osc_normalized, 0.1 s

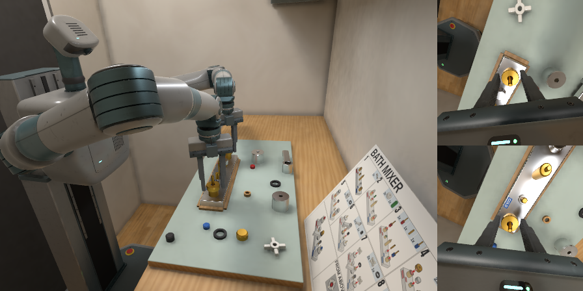R 495 -15 86, 0 0 -100, 91 40 0, 51. L 483 240 86, 0 0 -100, 81 59 0, 51. Base. Camera 713 -698 556, -25 87 -42, 97 25 -5

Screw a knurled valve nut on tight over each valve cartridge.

[0.002, -0.004, -0.004, 0.000, 0.001, 0.327, 0.20, 0.000, 0.000, 0.000, -0.001, 0.001, 0.326, 0.20, 0.000, 0.000, 0.000]
